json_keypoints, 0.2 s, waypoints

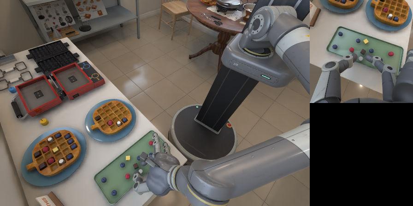R 719 -105 64, 8 -61 -79, -99 -13 1, 22, tips 0 -24 176, 30 125 157, 0 21 178, -30 125 157. Camera 823 -2 635, -51 -34 -79, -60 80 5
{"arm": {"points": [709.4, -32.1, 158.3, 739.5, -102.7, 63.7, 698.1, -108.3, 64.0], "thumb": [0.0, -23.7, 175.8], "index": [30.3, 124.5, 156.9], "middle": [0.0, 21.4, 177.9], "ring": [-30.3, 124.9, 156.7]}}

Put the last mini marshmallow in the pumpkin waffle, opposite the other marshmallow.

{"arm": {"points": [713.1, -25.7, 152.5, 739.0, -102.5, 61.6, 697.3, -106.3, 62.6], "thumb": [0.0, -23.8, 175.3], "ring": [-30.3, 124.4, 156.4]}}
